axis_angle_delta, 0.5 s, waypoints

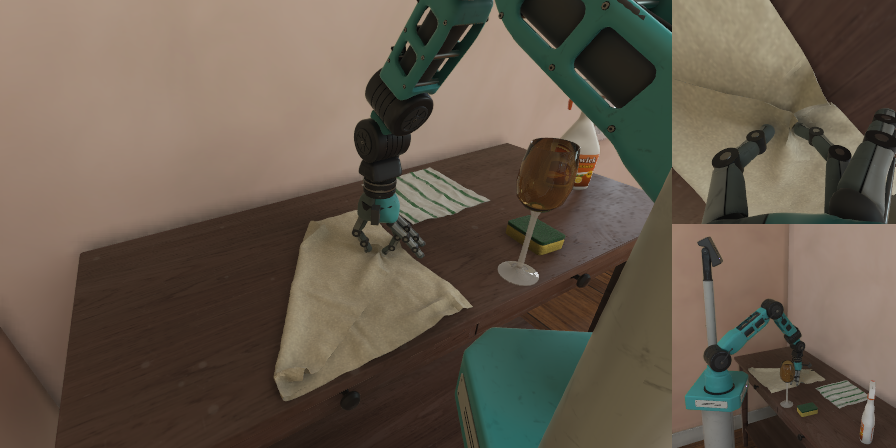R 422 300 21, 0 1 -100, -13 -99 -1, 20, tips 0 -18 122, 19 86 109, 0 17 123, -19 86 109. Camera -189 307 452, 85 10 -52, 10 -99 -3

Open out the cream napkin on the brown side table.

position: 0.4 -0.2 0.0; rotation: -0.79 0.00 0.61 0.8; gripper: 0.7; thumb: 0.0 0.7 0.0; index: 0.0 0.0 0.0; middle: 0.0 -0.6 0.0; ring: 0.0 0.0 0.0
